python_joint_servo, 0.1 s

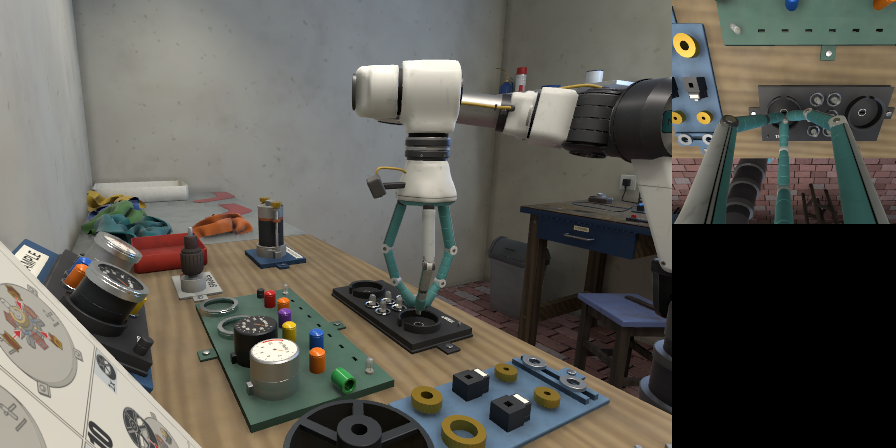R joints 107 42 -100 110 -83 85 -3, 464 -103 901, 0 0 -100, -34 -94 0, 5, tips 0 -7 199, 8 6 199, -8 5 199. Torso joints 276. Camera 746 386 1126, -30 -93 -20, -95 30 1
arm.servo_j([1.875, 0.740, -1.747, 1.921, -1.449, 1.484, -0.059])
arm.gripper.move(0.005)
arm.move_thumb(0.000, -0.007, 0.199)
arm.move_index(0.008, 0.006, 0.199)
arm.move_middle(-0.008, 0.005, 0.199)
torso.move(0.276)

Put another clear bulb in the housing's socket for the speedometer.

arm.servo_j([1.868, 0.739, -1.751, 1.922, -1.453, 1.481, -0.059])
arm.gripper.move(0.000)
arm.move_thumb(0.000, 0.004, 0.196)
arm.move_index(-0.005, -0.002, 0.194)
arm.move_middle(0.005, -0.004, 0.194)
